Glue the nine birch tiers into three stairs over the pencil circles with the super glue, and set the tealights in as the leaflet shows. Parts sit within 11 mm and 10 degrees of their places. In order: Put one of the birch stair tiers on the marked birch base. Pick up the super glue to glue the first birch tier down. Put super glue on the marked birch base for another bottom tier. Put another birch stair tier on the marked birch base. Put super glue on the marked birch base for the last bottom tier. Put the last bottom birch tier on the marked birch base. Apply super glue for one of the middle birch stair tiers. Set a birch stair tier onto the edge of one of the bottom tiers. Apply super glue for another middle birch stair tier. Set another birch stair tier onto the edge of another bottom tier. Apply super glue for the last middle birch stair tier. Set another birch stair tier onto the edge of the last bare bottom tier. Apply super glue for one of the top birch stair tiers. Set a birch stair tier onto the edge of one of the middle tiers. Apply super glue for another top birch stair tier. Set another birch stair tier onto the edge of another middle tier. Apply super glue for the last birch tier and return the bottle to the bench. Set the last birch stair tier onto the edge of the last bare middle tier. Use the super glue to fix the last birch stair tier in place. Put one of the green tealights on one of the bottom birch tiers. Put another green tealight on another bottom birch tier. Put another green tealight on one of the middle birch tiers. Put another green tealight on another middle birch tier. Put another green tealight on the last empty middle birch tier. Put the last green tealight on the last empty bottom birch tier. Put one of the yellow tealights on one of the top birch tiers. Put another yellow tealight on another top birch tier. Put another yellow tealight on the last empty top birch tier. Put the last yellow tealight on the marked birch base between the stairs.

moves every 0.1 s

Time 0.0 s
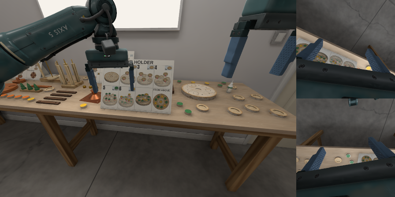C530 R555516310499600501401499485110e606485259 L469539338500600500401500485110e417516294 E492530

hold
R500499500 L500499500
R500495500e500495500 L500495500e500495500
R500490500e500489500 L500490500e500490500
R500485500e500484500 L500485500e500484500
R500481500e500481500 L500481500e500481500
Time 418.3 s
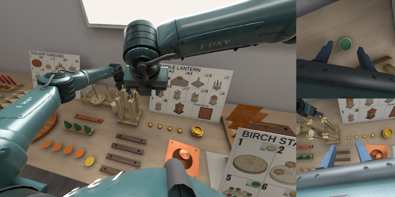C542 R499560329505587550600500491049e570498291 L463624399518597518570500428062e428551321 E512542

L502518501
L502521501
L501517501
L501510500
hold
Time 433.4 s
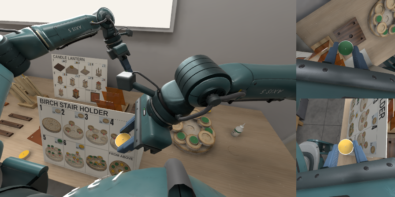C542 R484562284436576496493500600036e593529294 L477565371531595502553484417036e411524315 E512542

L544516465496509492500
L545518467496509493500
L546521470497508496500e515509508
L546524474498507498500e520507509
L544528480500507501500e528506511
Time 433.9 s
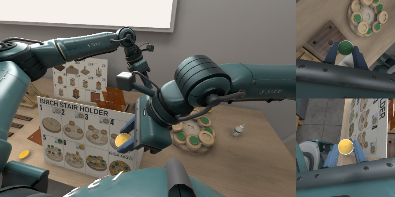C542 R484562284436576496493500600036e593529294 L501576356538592492539476411036e417529318 E512542

L543532485501506503500
L545532491503506504500
L547530496504505505500
L549526501506505504500
L550524505508505504500
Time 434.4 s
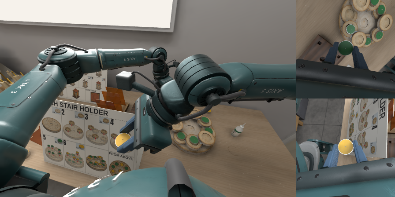C542 R484562284436576496493500600036e593529294 L525592354529595494531485406036e439533324 E512542

L551521509509504503500
L552521510509504502500
L547527508508503502500
L539534504507503501500
L524534500505502501500
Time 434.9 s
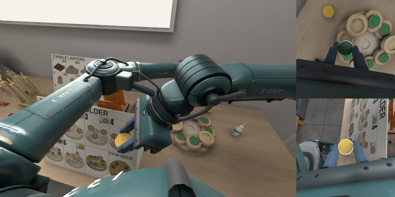C542 R484562284436576496493500600036e593529294 L549607357525597505525498403036e468540321 E512542

L511529497
L503516498
L500506499
hold
hold
L500509501
